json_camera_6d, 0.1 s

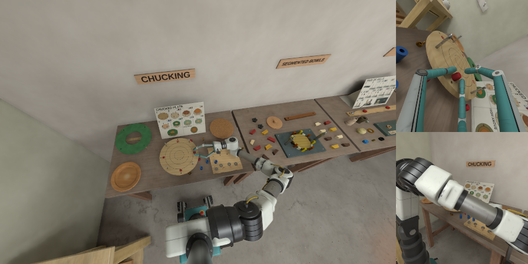R -25 144 1003, -98 21 6, -20 -98 8, 27, tips 0 -22 199, 12 7 196, -19 12 199. Base. Head -10 58. Camera 1005, 0 -53 -85
{"arm": {"position": [-0.025, 0.144, 1.003], "rotation": [-0.081, -0.068, -0.994, -0.204, -0.975, 0.083], "gripper": 0.027, "thumb": [0.000, -0.022, 0.199], "index": [0.012, 0.007, 0.196], "middle": [-0.019, 0.012, 0.199]}, "base": [0.000, 0.000, 0.000], "head": [-0.174, 1.012]}

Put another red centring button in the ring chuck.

{"arm": {"position": [-0.025, 0.144, 1.002], "rotation": [-0.076, -0.069, -0.995, -0.202, -0.976, 0.083], "gripper": 0.035, "thumb": [0.000, -0.024, 0.199], "index": [0.020, 0.012, 0.199], "middle": [-0.021, 0.013, 0.199]}, "base": [0.000, 0.000, 0.000], "head": [-0.173, 1.012]}
